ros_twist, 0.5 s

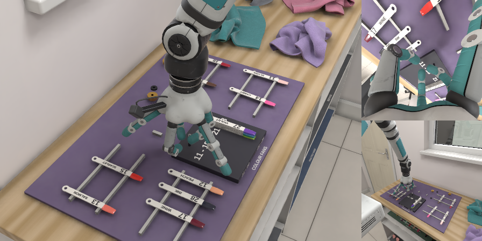R 550 100 74, 0 6 -100, -7 -100 -6, 23, tips 0 -19 132, 113 -36 129, 11 16 132, -12 16 133, -113 -37 129. Base. Camera 301 686 713, 30 -68 -67, -92 -40 1

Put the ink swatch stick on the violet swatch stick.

twist: {linear: {x: 0.007, y: 0.128, z: -0.063}, angular: {x: -0.12, y: 0.00, z: 0.00}}
gripper: {position: 0.023}
thumb: {thumb_x: 0.000, thumb_y: 0.000, thumb_z: 0.000}
index: {index_x: 0.000, index_y: 0.000, index_z: 0.000}
middle: {middle_x: 0.000, middle_y: 0.000, middle_z: 0.000}
ring: {ring_x: 0.000, ring_y: 0.000, ring_z: 0.000}
little: {little_x: 0.000, little_y: 0.000, little_z: 0.000}
cmd_vel: {linear: {x: 0.000, y: 0.000}, angular: {z: 0.000}}
